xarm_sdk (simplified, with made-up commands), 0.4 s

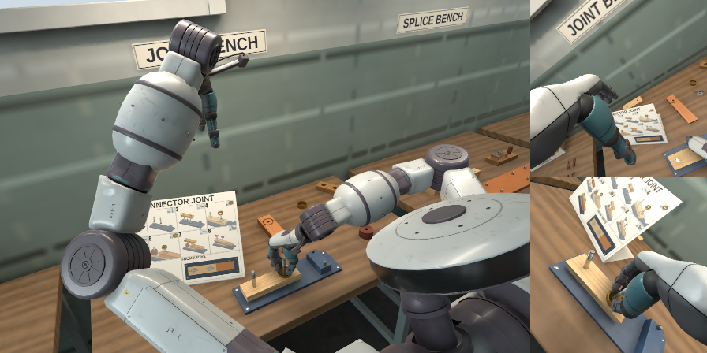R 629 19 931, 0 0 -100, 94 34 0, 19, tips 21 38 153, 34 77 154, 9 78 154. L 719 182 1408, 0 0 -100, -100 0 0, 119, tips 21 14 152, 30 -130 154, 6 -130 154. Base. Camera -76 387 1702, 80 -37 -48, -45 -89 -7
right.set_servo_cartesian([628.7, 19.2, 931.1, -179.8, -0.1, 109.8])
right.set_gripper_position(136)
right.move_thumb(21.3, 38.1, 152.9)
right.move_index(33.5, 77.4, 154.1)
right.move_middle(9.1, 77.7, 154.1)
left.set_servo_cartesian([719.1, 182.4, 1407.6, 179.8, -0.1, -90.0])
left.set_gripper_position(850)
left.move_thumb(21.5, 13.6, 151.9)
left.move_index(29.9, -129.6, 153.6)
left.move_middle(5.8, -130.1, 154.5)
base.move(0.0, 0.0, 0.0)

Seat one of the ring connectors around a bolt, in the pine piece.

right.set_servo_cartesian([629.1, 18.9, 920.4, -179.8, -0.1, 109.8])
right.set_gripper_position(140)
right.move_thumb(21.4, 37.7, 153.0)
right.move_index(33.7, 78.3, 154.4)
right.move_middle(9.1, 78.2, 154.3)
left.set_servo_cartesian([719.3, 182.4, 1407.4, 179.8, -0.1, -90.0])
base.move(0.1, -0.2, 0.0)
